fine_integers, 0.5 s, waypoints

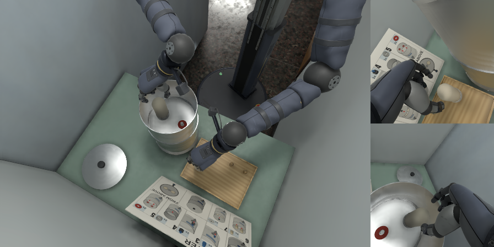R 573 54 342, 0 0 -100, 88 -48 0, 35, tips 15 12 125, 15 81 125, 6 44 74, -10 40 66, -21 39 59. L 576 279 176, -2 1 -100, -96 29 2, 41, tips 15 -9 125, 15 -85 125, 6 -44 74, -10 -41 66, -21 -39 60. Base. Camera 690 396 995, -18 -30 -94, -75 66 -6
57323,5408,34164,26988,16054,-23,3548,1490,1199,12475,1522,8119,12550,648,4374,7411,-973,3975,6550,-2145,3899,5923,57609,27861,17598,18657,-25165,-282,4053,1542,-875,12464,1539,-8472,12543,635,-4384,7437,-965,-4050,6640,-2118,-3921,5981,0,0,0

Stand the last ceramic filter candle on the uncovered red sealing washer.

57271,5360,34195,26992,16058,-18,3550,1464,1199,12479,1523,8122,12560,649,4378,7374,-979,3976,6527,-2112,3863,5894,58139,27831,10802,18546,-25431,43,4052,1549,-891,12468,1541,-8488,12543,636,-4338,7426,-967,-4008,6616,-2144,-3919,5961,14,0,3
